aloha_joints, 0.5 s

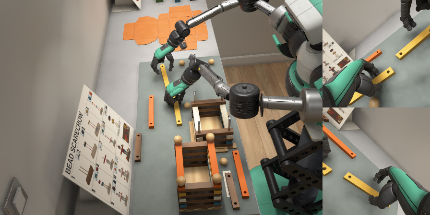R joints 118 67 -123 89 88 -39 17, 601 -370 904, 0 1 -100, 99 15 0, 44, tips 15 17 124, 24 76 125, 7 76 125, -10 40 66, -21 39 59. L joints 97 -9 -102 65 56 -70 85, 557 -173 869, 0 -2 -100, -100 0 0, 16, tips 15 -32 124, 24 -64 125, 6 -63 125, -10 -40 63, -19 -35 59. Torso joints 226. Base. Camera 553 983 1886, 5 -74 -67, -100 2 -10
[1.687, -0.160, -1.786, 1.134, 0.979, -1.228, 1.482, 0.17, 0.015, -0.032, 0.124, 0.024, -0.064, 0.125, 0.006, -0.063, 0.125, -0.010, -0.040, 0.063, -0.019, -0.035, 0.059, 2.059, 1.161, -2.138, 1.552, 1.544, -0.688, 0.288, 0.46, 0.015, 0.017, 0.124, 0.024, 0.076, 0.125, 0.007, 0.076, 0.125, -0.010, 0.040, 0.066, -0.021, 0.039, 0.059, 0.226, 0.000, 0.000, 0.000]

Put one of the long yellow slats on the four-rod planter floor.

[1.736, -0.011, -1.573, 1.360, 0.956, -1.439, 1.423, 0.02, 0.018, -0.056, 0.115, 0.022, -0.052, 0.121, 0.005, -0.049, 0.119, -0.010, -0.041, 0.063, -0.019, -0.036, 0.058, 2.065, 1.165, -2.137, 1.558, 1.542, -0.693, 0.290, 0.45, 0.015, 0.017, 0.124, 0.024, 0.076, 0.125, 0.006, 0.076, 0.125, -0.010, 0.040, 0.065, -0.021, 0.039, 0.059, 0.225, 0.000, 0.000, 0.000]
